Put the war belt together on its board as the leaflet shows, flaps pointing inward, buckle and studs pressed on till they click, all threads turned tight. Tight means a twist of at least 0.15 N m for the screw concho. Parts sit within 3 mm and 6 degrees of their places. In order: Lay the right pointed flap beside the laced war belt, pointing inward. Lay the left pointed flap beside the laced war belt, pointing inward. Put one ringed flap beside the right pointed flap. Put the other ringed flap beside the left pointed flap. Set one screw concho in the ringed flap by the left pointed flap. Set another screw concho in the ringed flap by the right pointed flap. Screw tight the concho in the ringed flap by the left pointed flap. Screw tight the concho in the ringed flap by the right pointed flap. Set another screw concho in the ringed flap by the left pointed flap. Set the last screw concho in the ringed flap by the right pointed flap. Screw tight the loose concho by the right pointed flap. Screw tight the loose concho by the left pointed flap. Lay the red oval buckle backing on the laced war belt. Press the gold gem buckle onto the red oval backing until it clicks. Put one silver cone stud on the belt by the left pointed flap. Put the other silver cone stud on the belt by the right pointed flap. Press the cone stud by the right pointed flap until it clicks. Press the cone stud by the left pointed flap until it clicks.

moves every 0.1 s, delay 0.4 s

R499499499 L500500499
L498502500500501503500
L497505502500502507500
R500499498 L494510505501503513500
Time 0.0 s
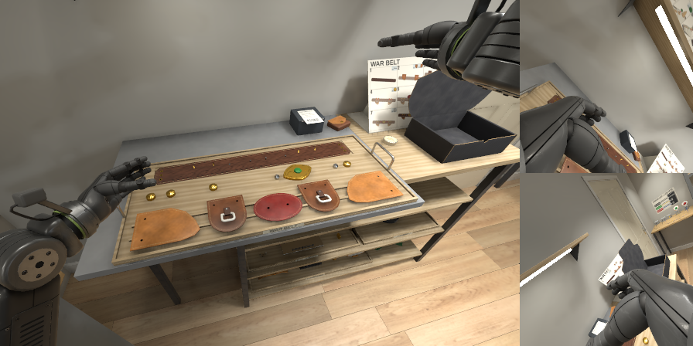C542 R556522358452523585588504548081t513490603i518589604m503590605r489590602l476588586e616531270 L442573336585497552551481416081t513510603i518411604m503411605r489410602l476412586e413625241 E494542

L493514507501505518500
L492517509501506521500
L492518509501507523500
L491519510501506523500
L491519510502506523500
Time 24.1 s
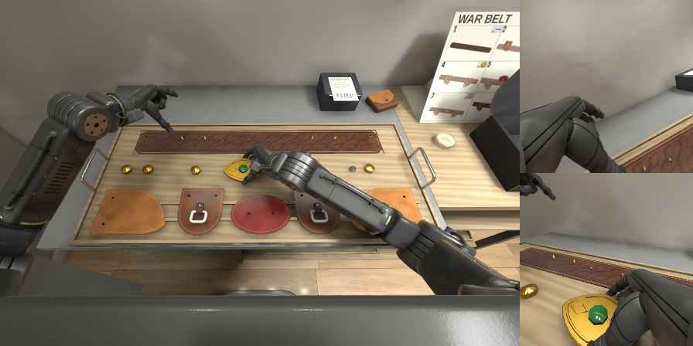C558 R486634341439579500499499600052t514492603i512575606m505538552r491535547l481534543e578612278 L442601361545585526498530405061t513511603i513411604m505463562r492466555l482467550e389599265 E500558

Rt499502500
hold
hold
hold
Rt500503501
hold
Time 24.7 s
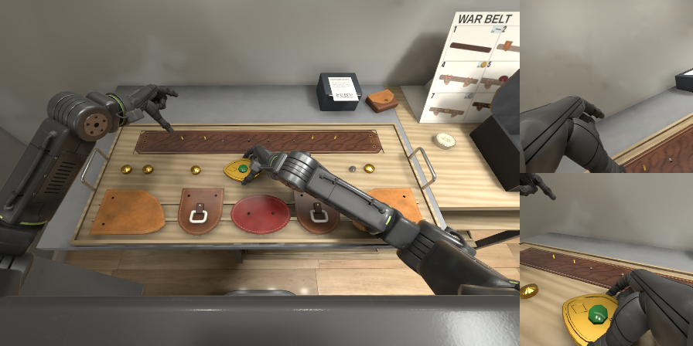C558 R486634341439579500499499600053t513491603i512575606m505538552r491535547l481534543e578612278 L442601361545585526498530405061t513511603i513411604m505463562r492466555l482467550e389599265 E500558

hold
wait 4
R500492499 L502503496499501500500t500498501i500502501
R502482500e503493509 L503507492497501500500t500493501i500507501
R511471503501500500500e511488511 L505513488495502500500t500488501i500511501
R524466506503500498500i501492501 L506516485494503500500t500488501i500512501
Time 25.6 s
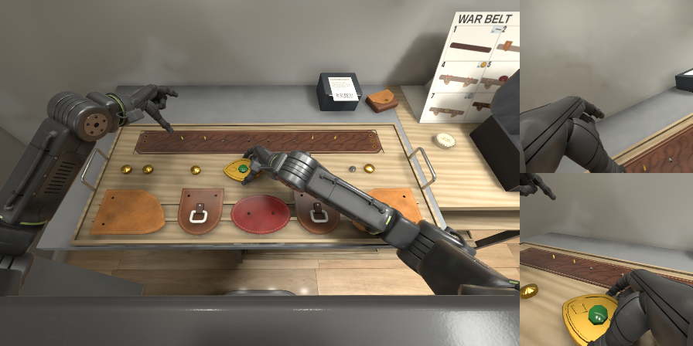C558 R486634341439579500499499600053t513491603i512575606m505538552r491535547l481534543e578612278 L442601361545585526498530405061t513511603i513411604m505463562r492466555l482467550e389599265 E500558

R540471511505500497500i502492501 L508518483493504500500i500508499
R553480515507500495500 L508519482492504500500t500496499i500509499
R561486518508500495500 L508519482492504501500t500497498i500504499
R564489518509500495500 L508519482492504501500t500492499i500505500
R564489518509501495500e543470485 L508519482493504500500t500496500i500506500
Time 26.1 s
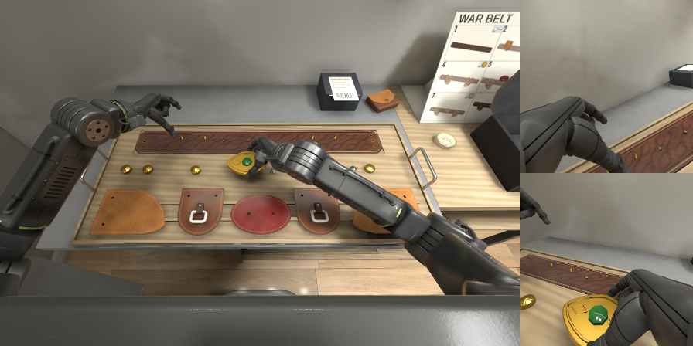C558 R493624342440580502499497600053t514491603i511575607m505538552r491535547l481534543e583607280 L444606356546587519495524403040t513497606i513426606m505463562r492466555l482467550e389599263 E500558

R564488518509501494500 L507520482493504500500t501481498i502522496m500500498r500500498l500500499
R564485518509501494500 L507520482492504500500t500498500i500501500m499500500r500500501l500501500
R563483518508500494500 L507519482492504500500t500487498i500508499m500500499r500500499l500500499
R563480518508500495500 L507519482492503500500t499506501i498489502m500500501r500500501l500500501
R561479518508500495500 L507519482493503500500i499493501
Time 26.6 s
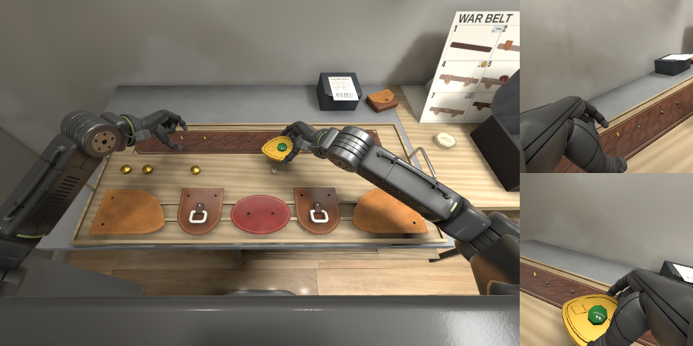C558 R518619351446583512499485599053t514491603i512575607m505538552r491535547l481534543e601596275 L447615349546588507489514402025t513488604i513438605m505463562r492466555l482467550e387599260 E500558

R554481516508501495500 L506517484493503500500
R544484513507501496500 L505514487495503500500t500503500
R528489508 L503509492496502500500
R515494504 L501505495
R505497501501500499500
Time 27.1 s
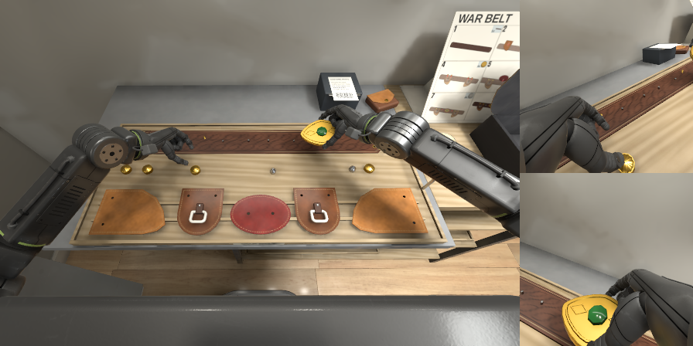C558 R543612359453585522498474597053t514491603i512575607m505538552r491535547l481534543e613582269 L450623342547588495484503401026t512487605i512434606m505463562r492466555l482467550e387600257 E500558

hold
hold
hold
hold
hold
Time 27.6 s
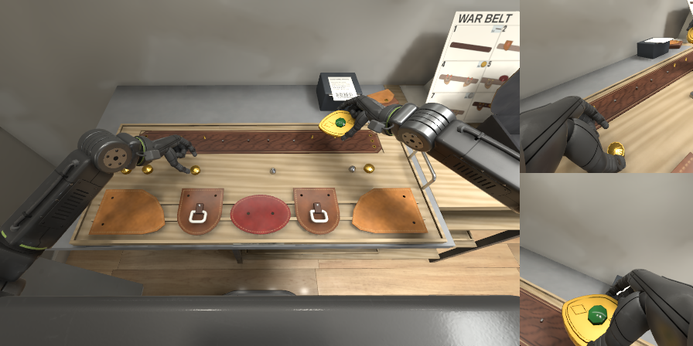C558 R550610361455586525497470595053t514491603i512575607m505538552r491535547l481534543e616578267 L451625340546588491483500401028t512488605i512433606m505463562r492466555l482467550e387600257 E500558

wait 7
L499508499
L499517499501500501500
L499520499
L500518499
L499515499
L500512499
L500508499
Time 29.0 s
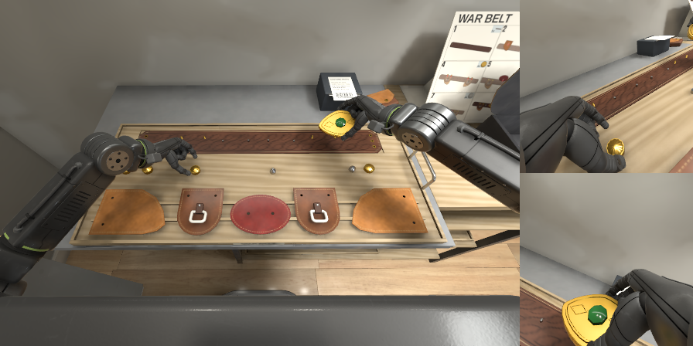C558 R550610361455586525497470595053t514491603i512575607m505538552r491535547l481534543e616579267 L450629340546588492483500402028t512488605i512433606m505463562r492466555l482467550e388601256 E500558

hold
hold
Lt500496500i500503500
Lt500494500i500505500
Rt499503500
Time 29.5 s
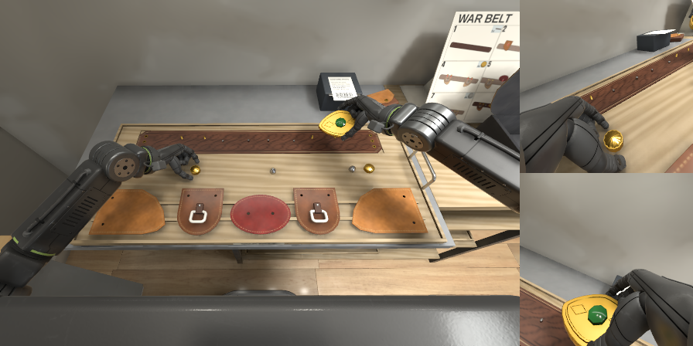C558 R550610361455586525497470595053t514491603i512575607m505538552r491535547l481534543e616579267 L450634340546589492483500402028t513488605i513433606m505463562r492466555l482467550e389602255 E500558

Li500506500
Lt499495500i500506500
Lt499495500i500507500
Lt499495500i500507500
Lt499495499i500508499
Lt499494499i500509499
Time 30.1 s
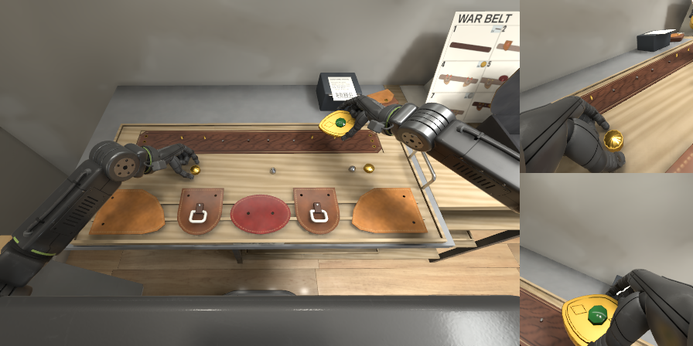C558 R550610361455586525497470595053t513491603i512574607m505538552r491535547l481534543e615579267 L450634340546589492483500401022t514484605i513436606m505463562r492466555l482467550e389603255 E500558

Rt500503500 Lt499495500i500509499
Lt499498500i500505499
Lt500491498i501512497m500500499r500500498l500500498
Rt502504501 Lt501485495i503518494m500500497l501500498
Lt501483494i503519493r500500497
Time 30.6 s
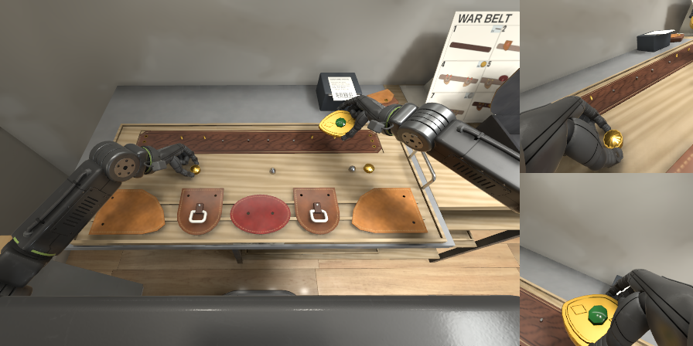C558 R550610361455586525497470595053t513491603i512574607m505538552r491535547l481534543e615579267 L450634340546589493483501401014t514479604i513442606m505463562r492466555l482467550e389603255 E500558

Lt501481494i503519493m500500497l501500498
Rt501503500 Lt500482495i502518494m500500497r500500498
Lr500500498l500500498
Rt501503500
Rt500503501 Lm500500497r500500498l500500498
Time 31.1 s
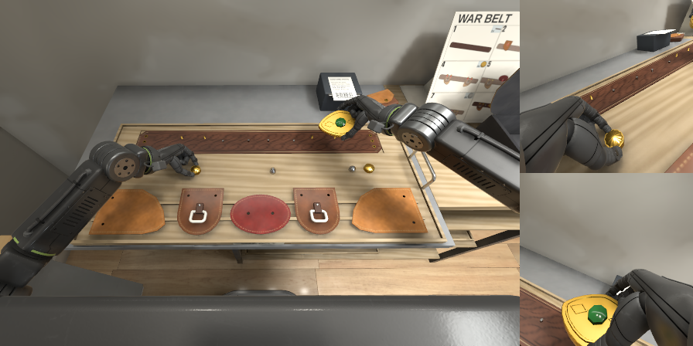C558 R550610361455586525497470595053t515491603i512574607m505538552r491535547l481534543e616579267 L450634340546589492483500402011t514478604i514445605m505463559r492466553l483467548e389603255 E500558

hold
Rt501503501 Lr500500498l500499498
Rt500503500 Lm500499498r500499498
hold
L500497499
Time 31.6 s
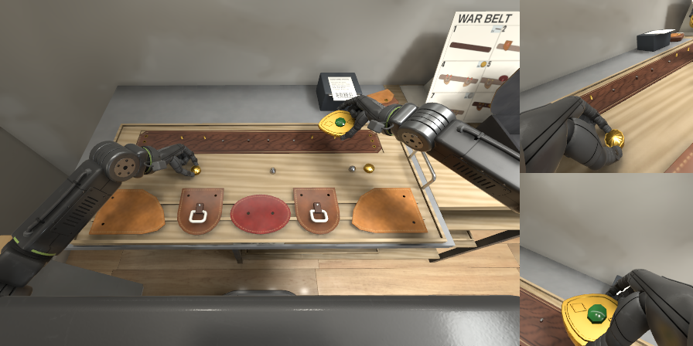C558 R550610361455586525497470595053t517491602i512574607m505538552r491535547l481534543e615579267 L450634340546589492483500402011t514478604i514445605m505463556r492466550l482467546e389603255 E500558

Rt500503501 L500491499
L508484500t501483495i502517495r499499499l500499499
R500499498 L518479502t502488497i501512497
Rt499503500 L534482505t501492498i500508498
L546488508t501491498i500509498
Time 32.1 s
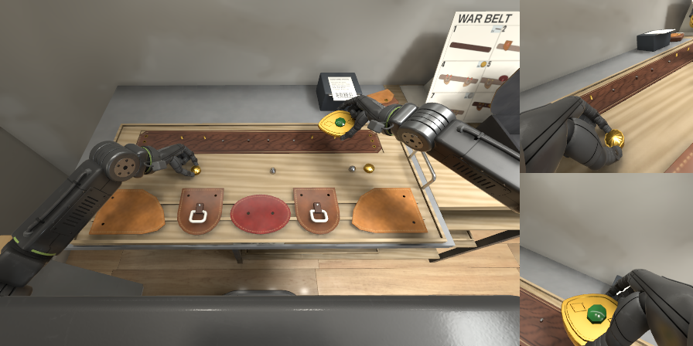C558 R550610361455586525497470595053t517491602i512574607m505538552r491535547l481534543e615579267 L450634340546589492483500402012t513477604i514445605m505462553r492465548l482466544e389602255 E500558

L555494510t501492498r500499500
Rt500503501 L559497511t501491498
L560499511
L560499510t500489498i502512497
Rt499503500 L560499510t500487497i502513496
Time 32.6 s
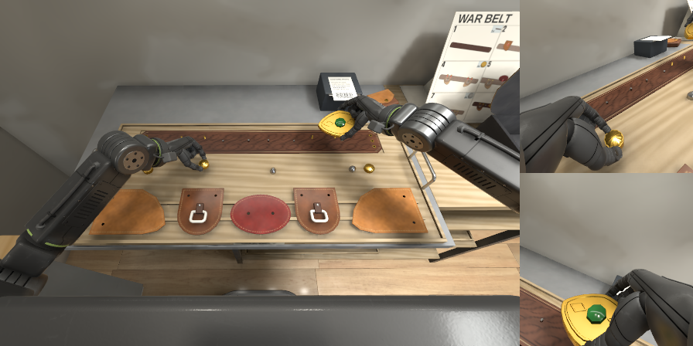C558 R550610361455586525498470595053t518490602i512574607m505538552r491535547l481534543e616578267 L462628342545589492483500401013t514478604i512444606m505462553r491465547l482465543e396607263 E500558

Rt498503500 L560499510t500485496i502515495
L557501510t501484495i503517495r500500499
L552505509t501482494i503518494
Rt499504501 L538511506
L521517503t501482494
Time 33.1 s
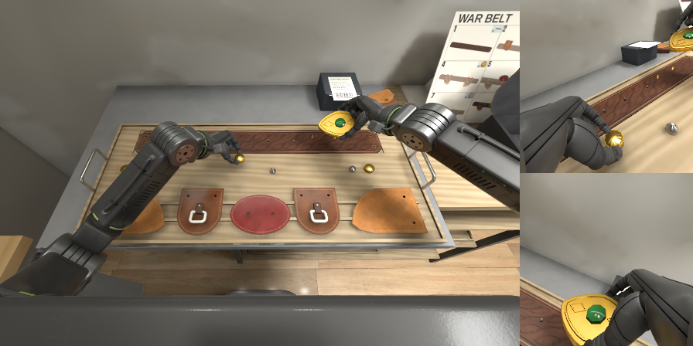C558 R550610361455586525498470595053t518490603i512574607m505538552r491535547l481534543e615578267 L486628346545589492483500402012t514478605i512444606m505462553r491464548l482465543e415613275 E500558

Rt500503501 L508517500
L501513499t501484495i503517494
Rt500503500 L499508499t500493498i501508498
Lt500501500i500499500
hold
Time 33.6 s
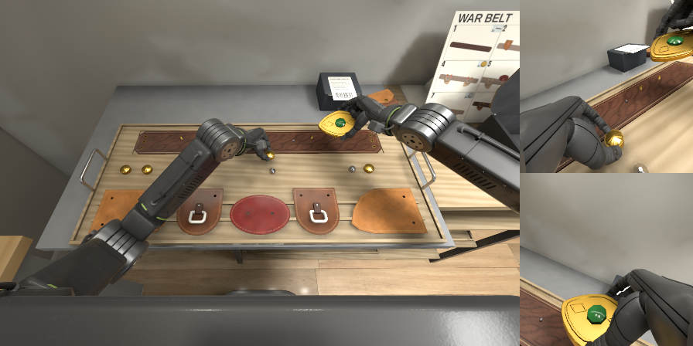C558 R550610361455586525498470595053t517491603i512574607m505538552r491535547l481534543e615578267 L503631350545589492483500402011t514477604i512444606m505462553r491464547l482465543e427615279 E500558

Rt501503500 Lt500501500i500498500
Rt501503501 Lt500501500i500497500
Lt500503500i500495500
Lt499508500i500490500m500501504r500501504l500500502
Rt499503500 Lt499509500i500489500m500502506r500501503l500501503
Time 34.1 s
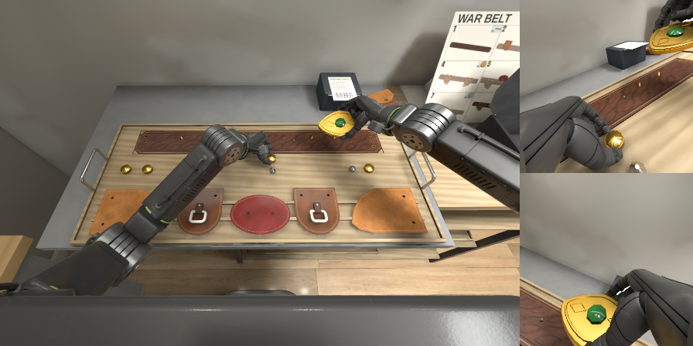C558 R550610361455586525497470595053t517490602i512574607m505538552r491535547l481534543e615579267 L503634350546589492483501402014t514479605i513444605m505462553r491464547l482465543e427616279 E500558

Rt498503500 Lt498510500m500501506r500502506l501502505
Lt497508500i499492500m500500505r500500503
Rt499503501 Lt497506500m500499504r500500503l500500502
Lt497505500r500500502l500500501
Ll500500501
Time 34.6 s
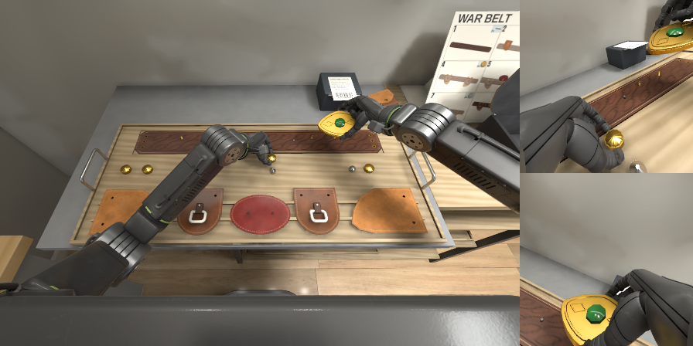C558 R550610361455586525498470595053t518490602i512574607m505538552r491535547l481534543e615579267 L503634350546589492483500402022t514485604i513436605m505464557r492465550l482466545e427616279 E500558

Rt499503500 Lt497503500i500499501
Rt498503500 Lt496503500i500500501r500500501l500500501
Ri501493500 Li500501501l500500501
Lt497501500
Rt500504501 Lt497500500i500502500
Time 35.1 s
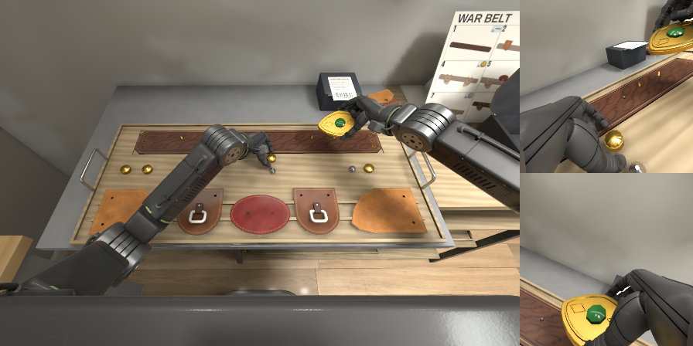C558 R550610361455586525498470595053t518490603i512574607m505538552r491535547l481534543e615579267 L503634350546589492483500402029t514489604i513432605m505463562r492466554l482467549e427616279 E500558

hold
Lt497499501i500503500
Rt500503500 Lt497498501
Li500503499
Rt501502500 Lt497498500
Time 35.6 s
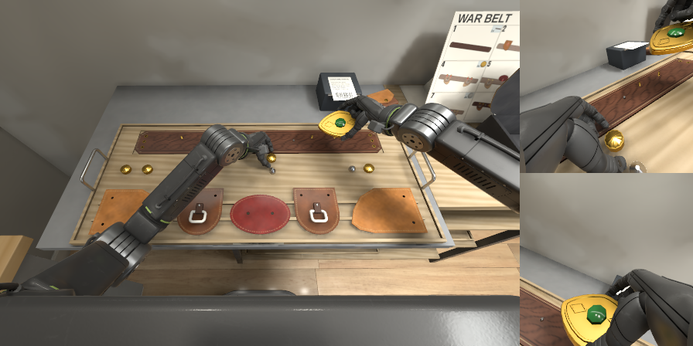C558 R550610361455586525498470595053t517490603i513574607m505538552r491535547l481534543e615579267 L503634350546589493483501401030t513490604i513433606m505463562r492466555l482467550e427616279 E500558

Rt501503501 Lt496498500
Lt496497499i500499500
hold
Rt499503500i500493500
Rt498503500 Lt497496499
